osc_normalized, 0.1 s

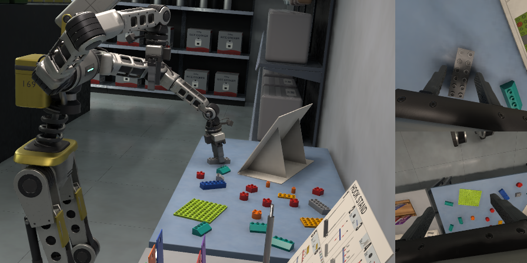R 360 -182 417, 0 0 -100, 0 100 0, 110. L 578 413 27, 23 10 -97, 40 -92 0, 56. Base. Camera 581 -1832 675, -4 97 -23, 100 6 7

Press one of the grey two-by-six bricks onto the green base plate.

[0.000, 0.000, 0.000, 0.000, 0.000, 0.000, -1.00, -0.003, 0.007, -0.008, 0.000, 0.000, 0.000, -0.01, 0.000, 0.000, 0.000]
